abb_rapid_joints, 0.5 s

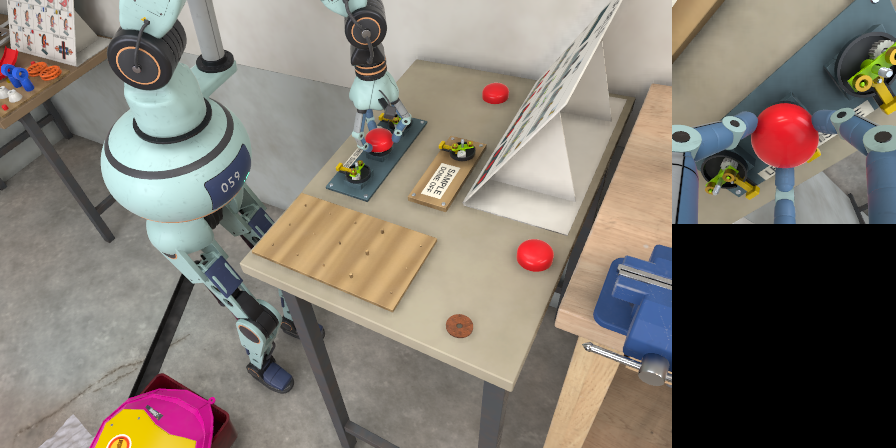R joints -24 24 123 -7 27 -167, 356 167 45, 0 0 -100, -96 -30 0, 52, tips 0 -33 146, 30 17 147, -29 18 146. Torso joints 287. Base. Camera 820 -603 744, -44 54 -72, 86 49 -16
MoveAbsJ [-24.1,24.2,122.5,-6.8,27.0,-167.1], vmax, fine, tool0;
g_MoveTo 52.1;
Set_thumb [0.0,-33.3,146.3];
Set_index [30.3,16.9,146.5];
Set_middle [-29.1,17.8,145.9];
Set_torso [286.8];
Set_base [0.0,0.0,0.0];

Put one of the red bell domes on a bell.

MoveAbsJ [-24.1,24.4,122.5,-6.6,26.9,-130.9], vmax, fine, tool0;
g_MoveTo 37.2;
Set_thumb [0.0,-22.5,142.9];
Set_index [16.5,8.7,141.6];
Set_middle [-16.1,10.0,141.5];
